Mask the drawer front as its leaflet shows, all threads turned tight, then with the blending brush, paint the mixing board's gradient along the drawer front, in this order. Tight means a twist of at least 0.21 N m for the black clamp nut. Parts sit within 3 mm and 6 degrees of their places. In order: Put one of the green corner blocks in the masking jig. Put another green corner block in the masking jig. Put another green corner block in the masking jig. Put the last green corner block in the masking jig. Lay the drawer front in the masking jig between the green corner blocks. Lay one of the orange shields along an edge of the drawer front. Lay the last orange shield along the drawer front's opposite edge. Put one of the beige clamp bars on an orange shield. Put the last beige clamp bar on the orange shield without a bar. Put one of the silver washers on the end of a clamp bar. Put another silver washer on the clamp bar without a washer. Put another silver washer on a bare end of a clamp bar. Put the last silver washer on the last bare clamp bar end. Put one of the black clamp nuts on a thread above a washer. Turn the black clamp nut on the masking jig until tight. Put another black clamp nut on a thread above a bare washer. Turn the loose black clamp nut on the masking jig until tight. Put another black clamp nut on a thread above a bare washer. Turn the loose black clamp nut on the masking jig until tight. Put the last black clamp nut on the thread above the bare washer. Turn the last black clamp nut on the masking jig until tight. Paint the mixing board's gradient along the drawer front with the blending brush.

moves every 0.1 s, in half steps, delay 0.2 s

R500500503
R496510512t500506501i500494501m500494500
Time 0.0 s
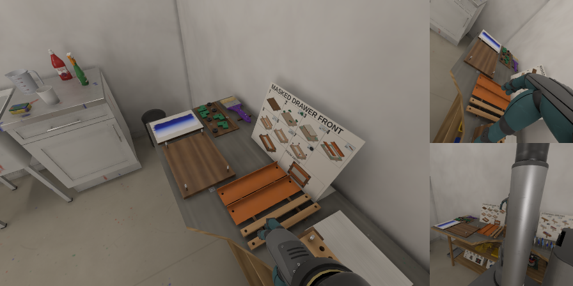C545 R518590269500600500489500599081t513490603i518589604m503590605e466566196

R490526528500502500500t500511501i500489501m500488500
R481548549500506500500t500508501i500494501
R473568568500508500500t500505500i500496500m500495500
R464590589500510500500t500503500i500498500
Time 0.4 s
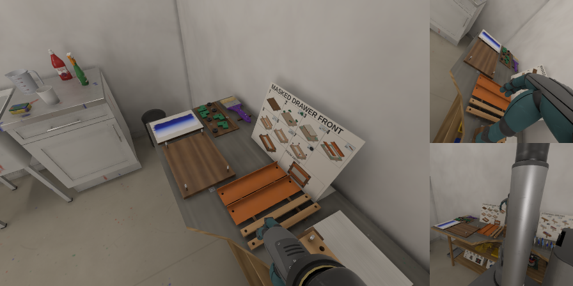C545 R517592270500600500489500599072t513497605i518581606m503582605e466566196

R457606607500512500500t500515501i500489501m500496500
R452620619500514500500t500501500i500499500m500499500
R447626625500516500500t500512500i500494500m500495500
R446632626501516498500t500495499i500503499m500501500
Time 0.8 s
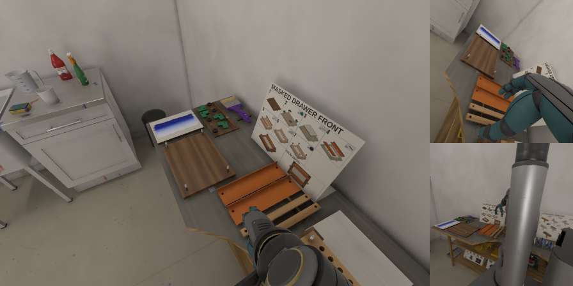C545 R512605283500600500494500600058t513506605i518575606m503577605e466565198

R445632628501516498500m500501500
R445632628503514500500
R446628626503514500500t500496500
R451618617503514500500
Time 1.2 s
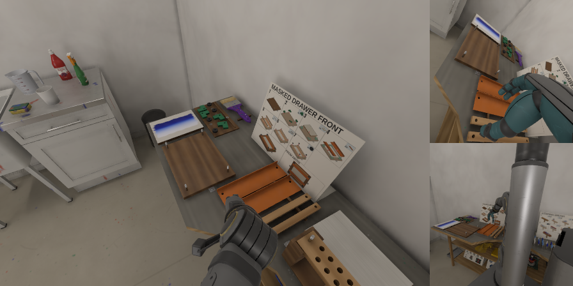C545 R504624302500600499503501600060t513504605i518576605m503577605e471564206

R455606605503512500500
R462588588503510500500
R469570570503508500500
R478548549
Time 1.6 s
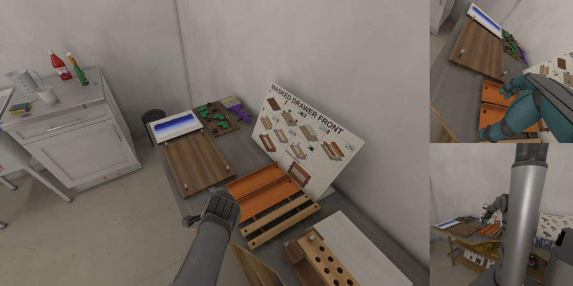C545 R497642319500600499510501600063t513501605i518577605m503577605e478566221

hold
R494512513
hold
hold
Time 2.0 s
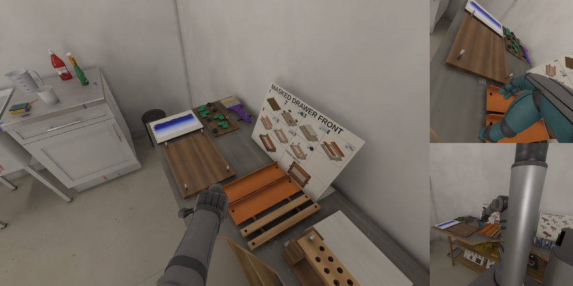C545 R493649326500600500512500599063t513501605i518577605m503577605e480569230

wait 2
B501501499
B502504497
B505508494
B508512491
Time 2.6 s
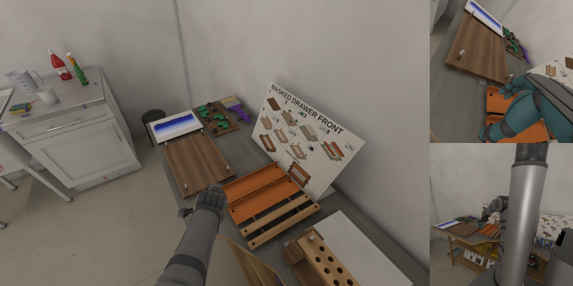C545 R493649327500600500513500599063t513501605i518577605m503577605e480569231

B511516487
B513520484
B516524481
B519528478
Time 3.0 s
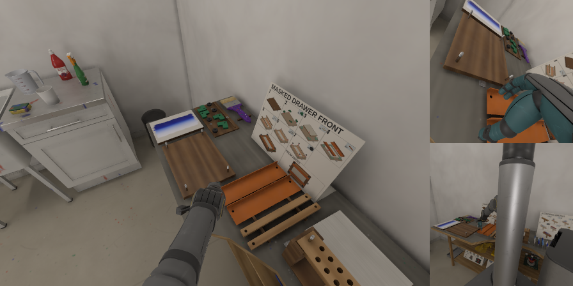C545 R492649328500600500515500599063t513501605i518577605m503577605e476569233

B522532475
B524535472
B526538469
B528541467
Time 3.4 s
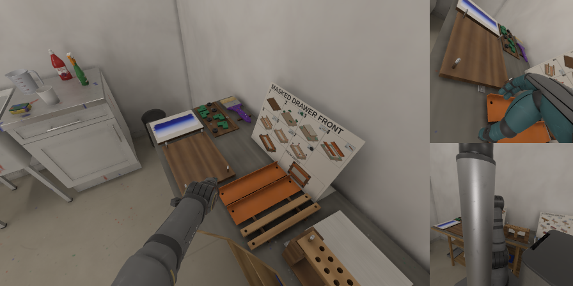C545 R488649333500600500521500598063t513501605i518577605m503577605e467569239

B531545464
B533548462
B535550460
B537552458
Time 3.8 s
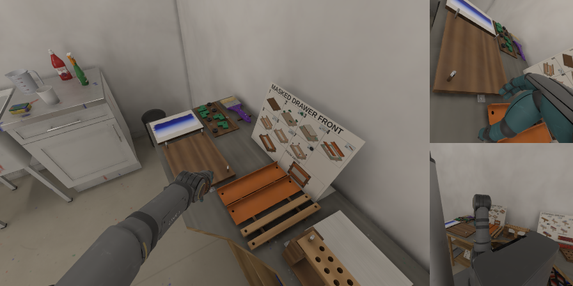C545 R484649341500600500530500595063t513501605i518577605m503577605e454569249

B539555455
B541557454
B542559452
B543561451
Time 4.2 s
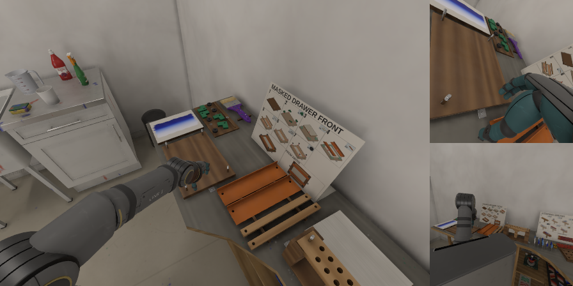C545 R479649352500600500541500591063t513501605i518577605m503577605e438569264

B544562450
B545563449
B546564448
B546565447
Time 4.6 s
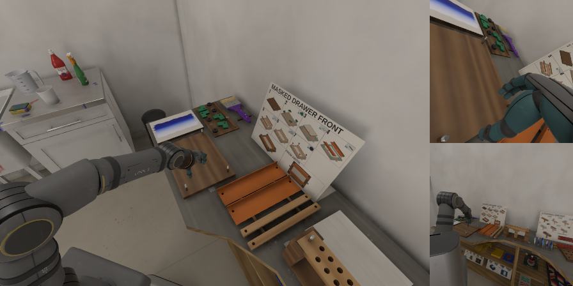C545 R475649365500600500553500585063t513501605i518577605m503577605e422569284

B547565447
B547566447
B547566447
B547565447
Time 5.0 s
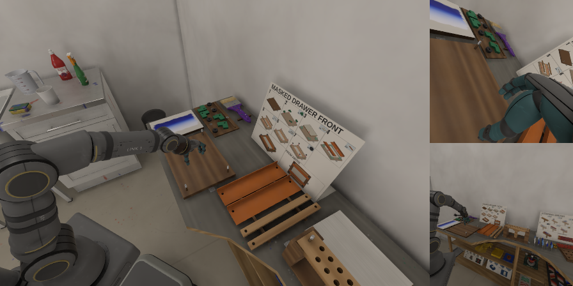C545 R473649379500600500565500576063t513501605i518577605m503577605e409569307

B546564448
B546564448
B545563449
B544562450
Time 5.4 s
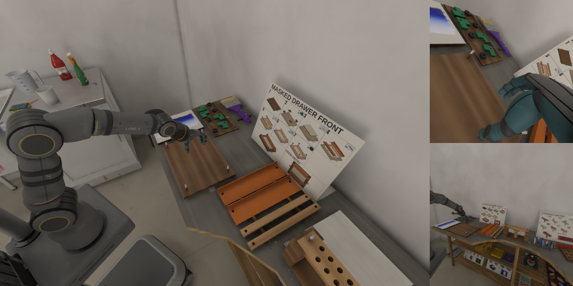C545 R473649394500600500576500565063t513501605i518577605m503577605e398569332

B543560451
B541558453
B540556454
B538555456
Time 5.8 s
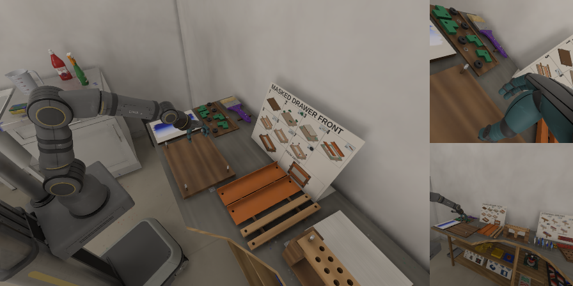C545 R475649408500600500584500554063t513501605i518577605m503577605e392569357

B537552458
B535550460
B533547462
B530544465
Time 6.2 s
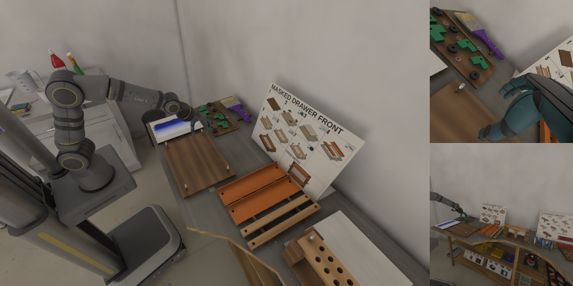C545 R478649420500600500591500542063t513501605i518577605m503577605e390569380

B528540468
B526537470
B523534472
B521531475
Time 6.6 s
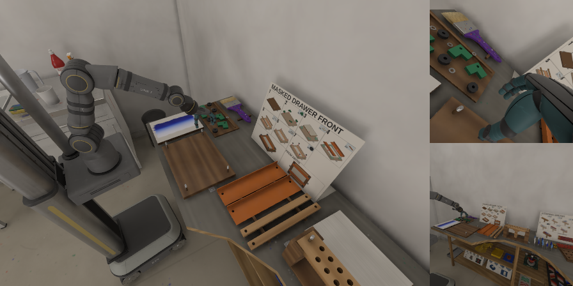C545 R482649429500600500594500533063t513501605i518577605m503577605e390569398

B518527479
B516523482
B513519485
B510516488
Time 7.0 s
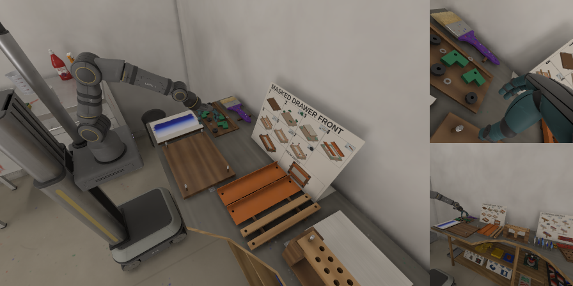C545 R486649436500600500597500526063t513501605i518577605m503577605e392569411

B507512491
B504507494
hold
hold
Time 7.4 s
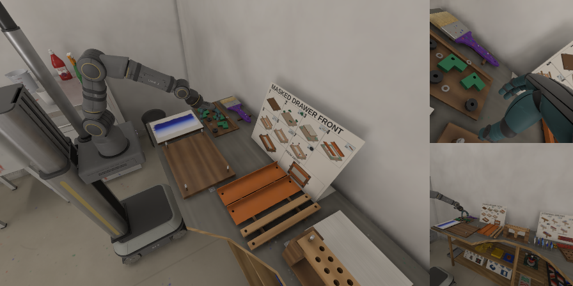C545 R487649439500600500597500523063t513501605i518577605m503577605e393569418

hold
hold
R510502513500502500500
R521506528
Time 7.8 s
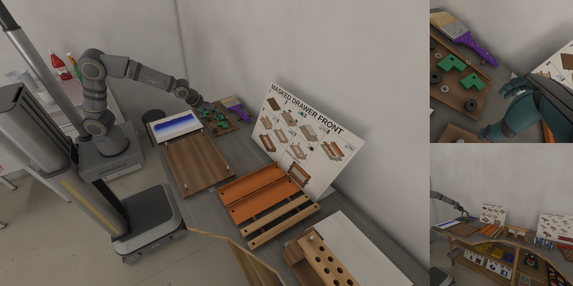C545 R488649439500600500598500522063t513501605i518577605m503577605e393569418

R536510550500506500500
R549514566500508500500
R560520585500510500500
R565530592500510500500
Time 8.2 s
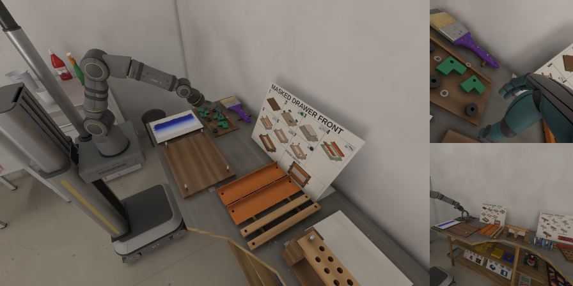C545 R490650442500600500598500521063t513501605i518577605m503577605e395570420

R556546580500508500500
R542558560
R523560535501504498500
R510552516
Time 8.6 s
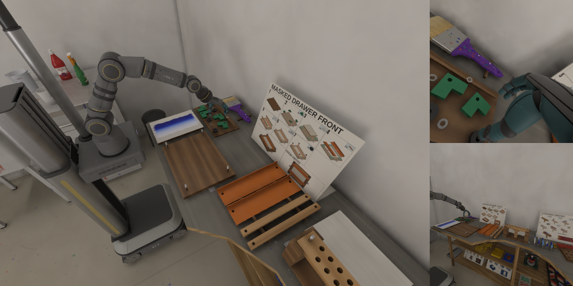C545 R499654455499600500599501516063t513501605i518577605m503577605e404576427

R503534505
R502518501
hold
hold
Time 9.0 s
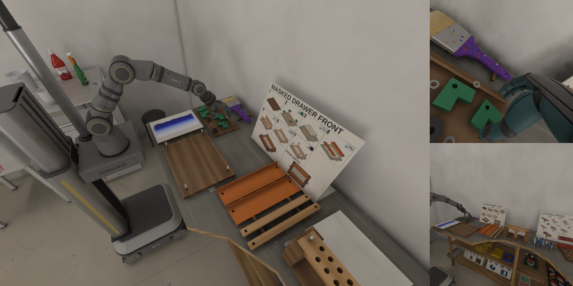C545 R501662459500600500599500515063t513501605i518577605m503577605e409580431

hold
hold
R504514498
R508530496
R510544498498502499500
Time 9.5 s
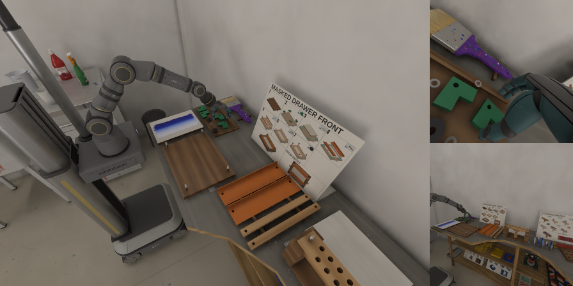C545 R501663459500600500599500515063t513501605i518577605m503577605e409581432

R510548498
R506546499
R504538498
R501526498
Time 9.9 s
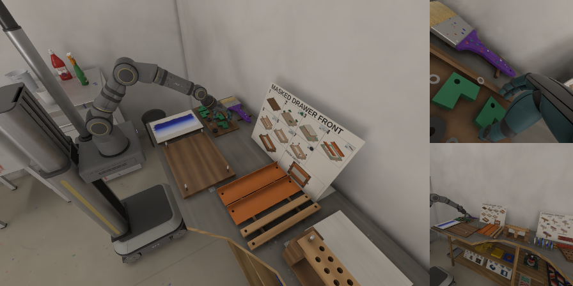C545 R503668459500600500599500514063t513501605i518577605m503577605e411583433

hold
hold
hold
hold
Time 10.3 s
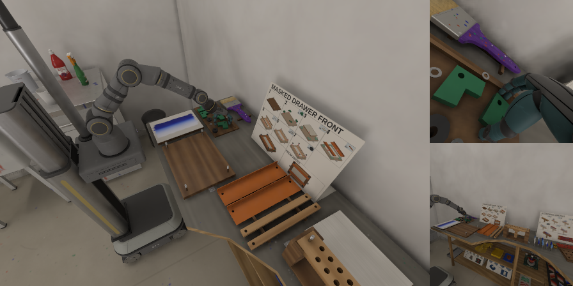C545 R503673459500600500599500514063t513501605i518577605m503577605e413585434

Rt500502500i500497500m500497500
Rt500504500i500495500m500495500
Ri500495500
Rt500504500i500495500m500495500
Rt500504500i500495500m500495500
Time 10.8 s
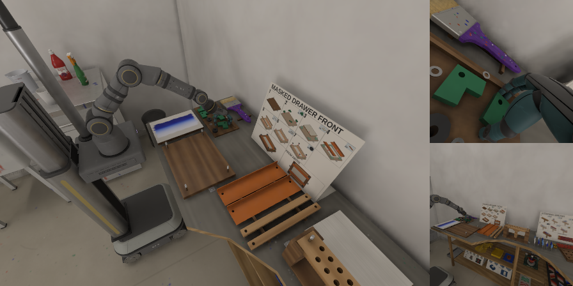C545 R503673459500600500599500514059t513503605i518574605m503575605e413585434

Rt500504500i500495500m500495500
Rt500500499i500498500m500495500
Rt500503500i500498500m500499500
Rt500511500i500494500m500498500
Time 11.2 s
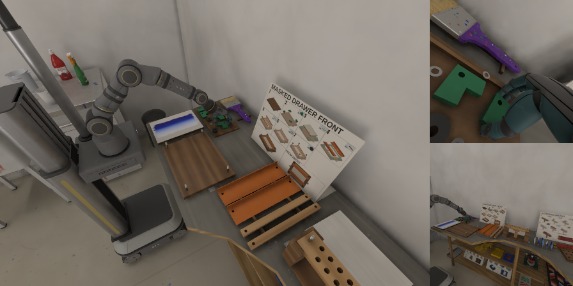C545 R503673459501600500599500514051t513506605i518569605m503569605e413585434

Rt501519499i500489499m500496499
Rt501521498i500488499m500494499
Rt501521497i499486498m500492498
hold
hold
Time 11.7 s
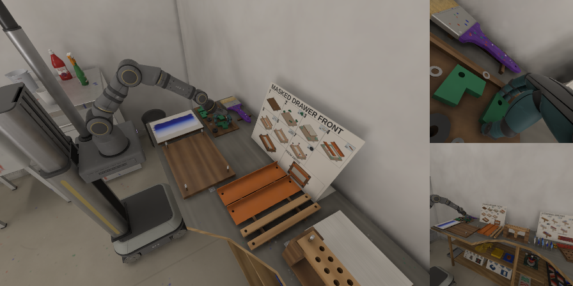C545 R503673459501600500599500514048t513508605i518568605m503569606e413585434

R500482500i500486498
R500462500
R501434498
R499418494500502500500
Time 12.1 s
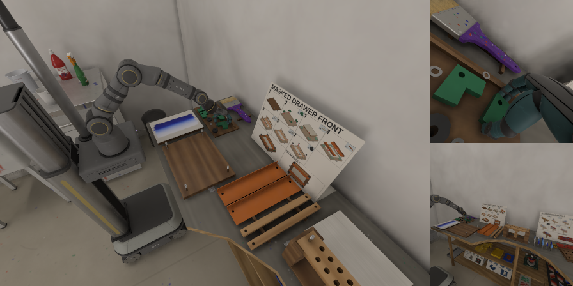C545 R503673459500600500599500514048t513508605i517568605m503569605e413585434

R499408473500510500500
R496412442500522500500
R493434398499538502500
R488462363499554502500
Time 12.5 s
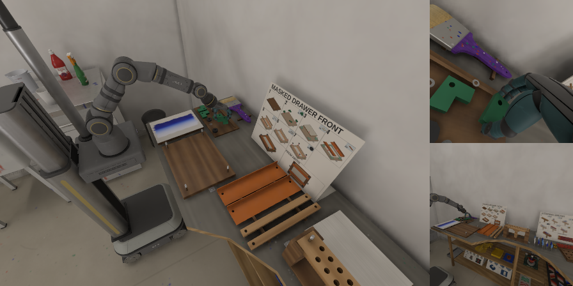C545 R503663458501600500599499513048t513508605i518568605m503569605e409581432

R485482338499564502500
R484494327500568500500
R483498321500570500500
R483500321500570500500
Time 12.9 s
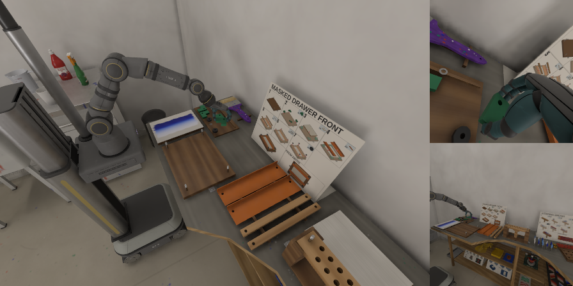C545 R502655441500600499599500490048t513508605i518568605m503569605e404576430

R485498320500572500500
R483500321499572502500
R484498324497570500500
R484500332497566500500
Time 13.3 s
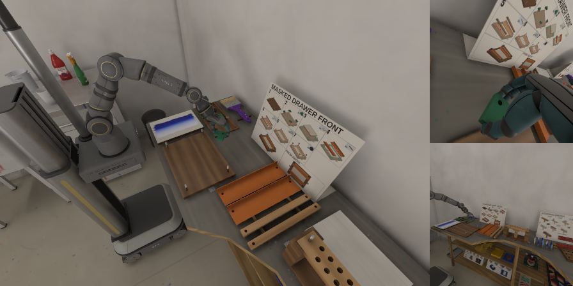C545 R500654414500600500589500455048t513508605i518568605m503569605e403576428

R486498349498558499500
R488500372498550499500
R491500397500540500500
R492500421500532500500
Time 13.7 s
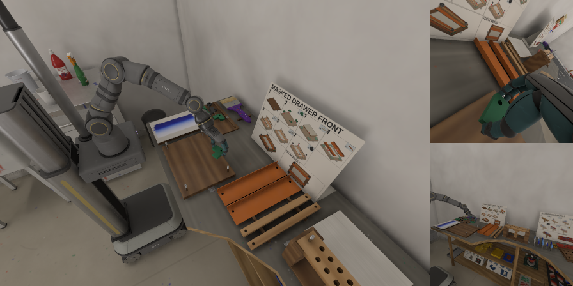C545 R498654389500600500568500427048t513508605i518568605m503569605e408578426

R495498449
hold
R499498489497504500500
R500500497
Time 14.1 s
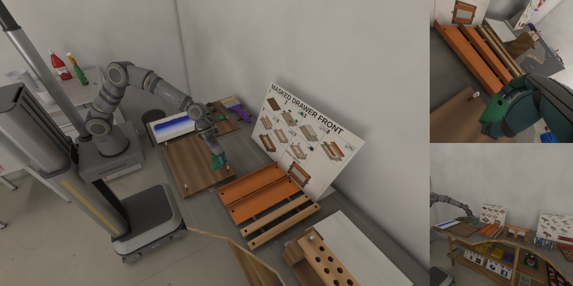C545 R496654375500600500553500415048t513508605i518568605m503569605e412581424

hold
R500500500500500500500
hold
hold
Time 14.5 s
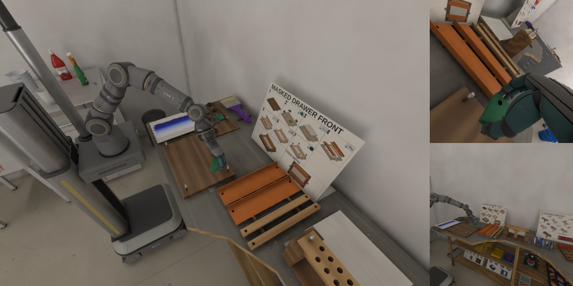C545 R496654373500600499552499415048t513508605i518568605m503569605e412581424

hold
R516504508
R530510517501500498500
R542516524
R547520525501502498500
R539524522
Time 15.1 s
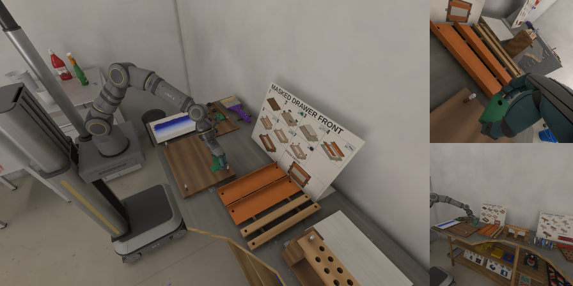C545 R498655374500600499552499415048t513508605i518568605m503569605e413582424

R532524518
R520520511500500497500
hold
hold
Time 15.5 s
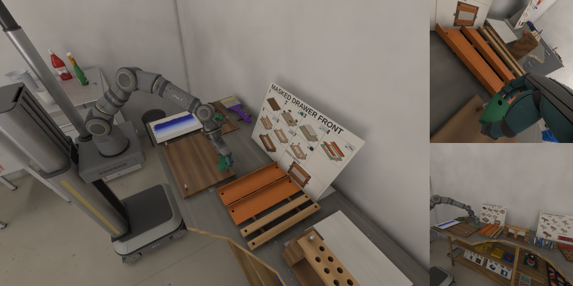C545 R504658378500600500551500414048t513508605i518568605m503569605e418587424

hold
hold
R499500502
R499502502502500501500
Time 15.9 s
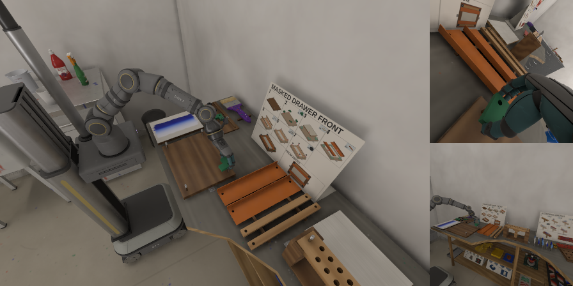C545 R505660378501600500551499414048t513508605i518568605m503569605e419588425

R497506500
R498508499
R500512500
R500514500
R500520500
R500524500
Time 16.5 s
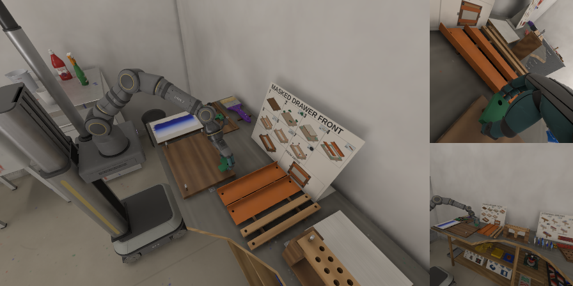C545 R505661378501600500551500414048t513508605i518568605m503569605e419589425

R500532500
R500536500
R500538500
R502532501
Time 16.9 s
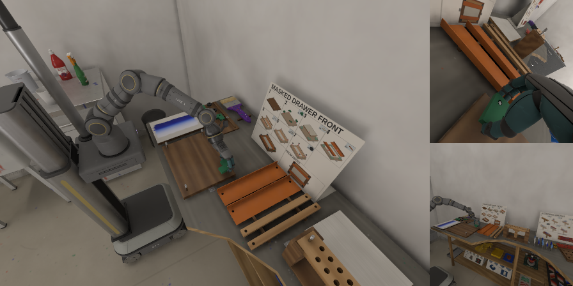C545 R505664378501600500551500414048t513508605i518568605m503569605e420590425

R503526500
R503518500
R503510500
hold
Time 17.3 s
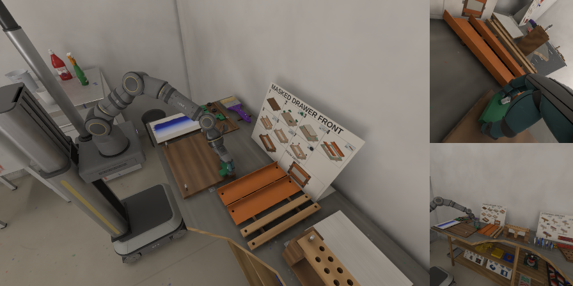C545 R505670378501600500551500414048t513508605i518568605m503569605e421592425

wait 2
Rt501515498i499490498m501495499
Rt500505500i500497500m500498500
Rt500499500i500501500m500501500
Rt500499500i500502500
Rt500499500i500502500m500502500
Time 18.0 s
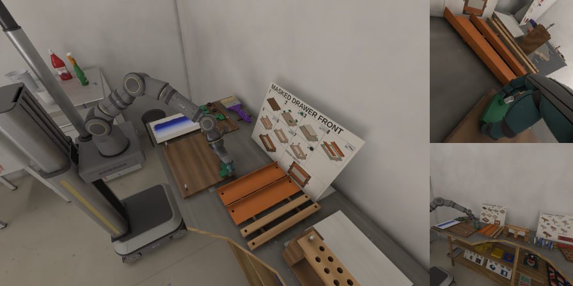C545 R505671378501600500551500414049t512507604i517568605m503569605e422593425

Rt500498500i500502500m500503500
Rt501495500i500506500m500507500
Rm500506500
Rt501498500
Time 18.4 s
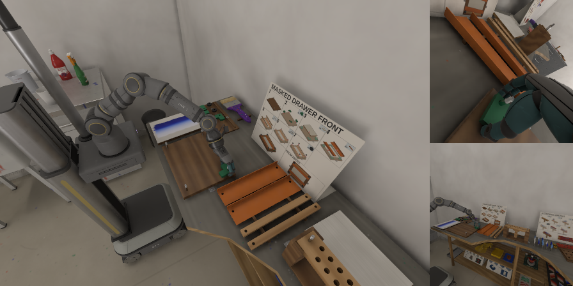C545 R505671379501600500551500414054t512505604i517571605m503572605e422593425

Ri500502500
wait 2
R500482500i500501500
R500464500
R500436503t500499500
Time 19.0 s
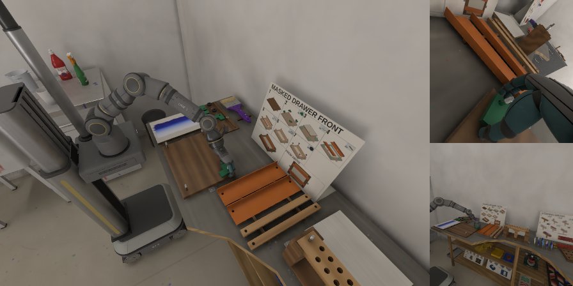C545 R505671378501600500551500414062t513502604i517576605m503577605e422593425

R501418511
R499418546501502498500
R497428583503502497500
R496452626504504495500
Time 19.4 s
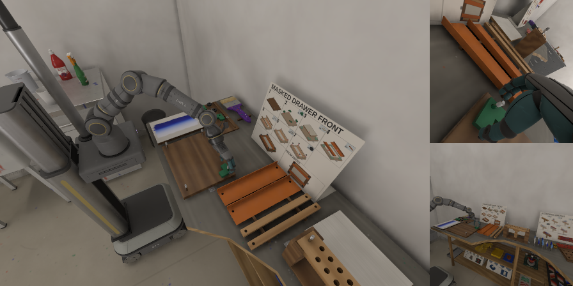C545 R505664379501600500551500414063t513501604i517577605m503577605e420590425

R494474653504504495500e465480559
R493490670504506495500
R492496677502506494500
R493500680502506494500
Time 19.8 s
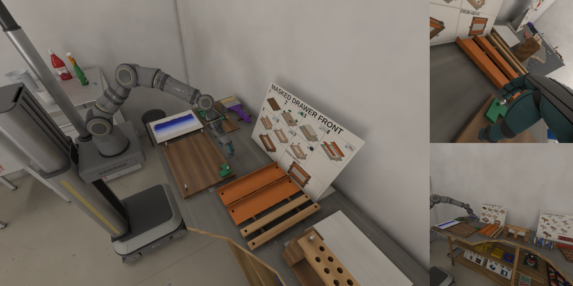C545 R505655394503600502550500413063t513501604i517577605m503577605e415585431

R493500680504504493500
R494500678505504494500
R494500678505504494500
R493500680505506494500
